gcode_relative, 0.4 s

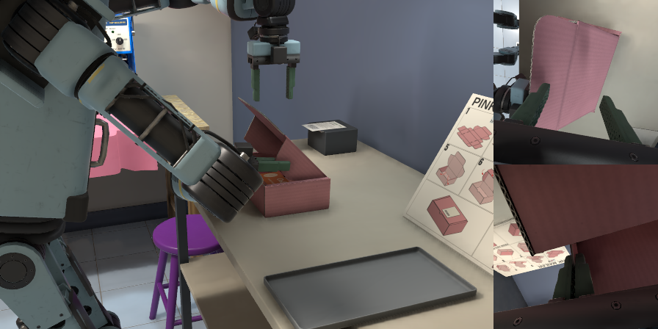R 468 -93 114, 99 -11 -10, 12 99 8, 2. L 488 20 247, 0 0 -100, 100 -5 0, 70. Base. Camera 33 -1086 494, 31 89 -33, 94 -34 -1

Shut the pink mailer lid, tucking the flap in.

T1 G91 G1 X0.0 Y0.0 Z0.0 A0.0 B0.0 C0.0 S0.0
T2 G91 G1 X-20.8 Y0.7 Z-30.2 A-0.1 B-1.0 C0.6 S70.3
